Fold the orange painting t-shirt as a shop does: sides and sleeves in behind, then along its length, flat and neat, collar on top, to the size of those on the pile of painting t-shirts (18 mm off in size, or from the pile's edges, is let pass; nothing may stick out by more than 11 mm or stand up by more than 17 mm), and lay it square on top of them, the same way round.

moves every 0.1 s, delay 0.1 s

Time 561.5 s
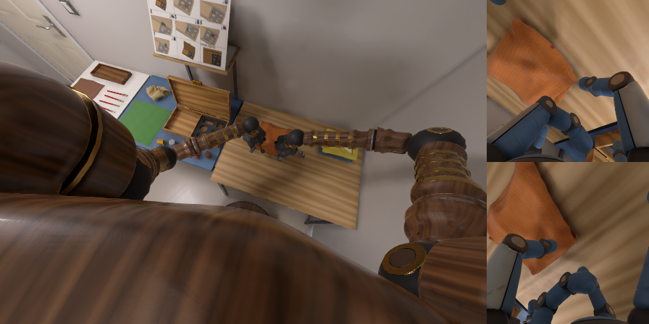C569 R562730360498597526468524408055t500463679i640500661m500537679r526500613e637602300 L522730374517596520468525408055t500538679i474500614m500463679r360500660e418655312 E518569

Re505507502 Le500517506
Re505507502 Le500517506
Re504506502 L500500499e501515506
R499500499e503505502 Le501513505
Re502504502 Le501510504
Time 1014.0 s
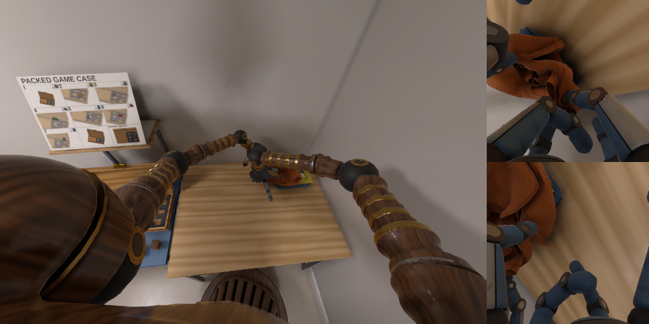C551 R533717393521596516406524475075t500423679i640500661m500517679r526500613e593606322 L541713426562578497422562492002t500507677i474500614m499485681r420500679e432627350 E518550

hold
L500499498
hold
L500499498
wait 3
Rt500510500m500505500
Rt500514502
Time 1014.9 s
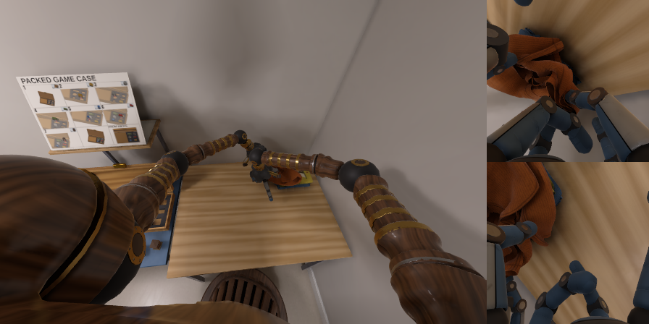C551 R533717393520597516406524475075t500423679i640500661m500517679r526500613e593606322 L540713426562578498422562492002t500507677i474500614m499485681r420500679e432627350 E518550

Rt500510503m500505500
Rt500509503m500505500
Rt500512502m500505500
Rt500514500m500506500
Rt500515499m500505500
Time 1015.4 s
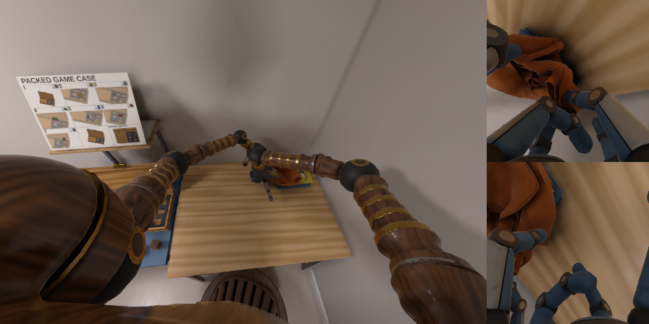C551 R533717393520597516406524475063t500443682i640500661m500525678r526500613e593606322 L540713426562578497422562492002t500507677i474500614m499485681r420500679e432627350 E518550

Rt500515498
Rt500514498
Rt500514498
Rt500511498
hold
